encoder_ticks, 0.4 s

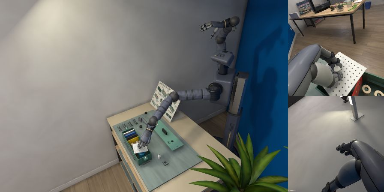R joints 163 12 -53 74 87 -104 36, 222 8 826, 68 7 -73, 59 54 60, 96, tips 15 -12 123, 21 106 124, 4 106 125, -13 107 122, -28 104 102. L joints 85 19 103 65 -89 -24 27, 470 808 148, 32 29 -90, 28 -94 -20, 9, tips 15 -33 124, 24 -56 125, 6 -58 125, -10 -43 56, -22 -42 51. Torso joints 696. Base. Camera -142 1558 1219, 48 -70 -53, -85 -51 -10
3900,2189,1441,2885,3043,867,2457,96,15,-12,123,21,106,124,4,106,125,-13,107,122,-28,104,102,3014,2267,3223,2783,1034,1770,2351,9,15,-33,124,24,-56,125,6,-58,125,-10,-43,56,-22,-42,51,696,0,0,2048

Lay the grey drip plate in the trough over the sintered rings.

3902,2188,1441,2879,3043,866,2453,96,15,-12,123,21,106,124,4,106,125,-13,107,122,-28,104,102,2877,2215,2986,2602,810,1541,2925,0,17,-53,117,22,-46,121,6,-49,121,-11,-43,56,-21,-41,51,694,0,0,2048
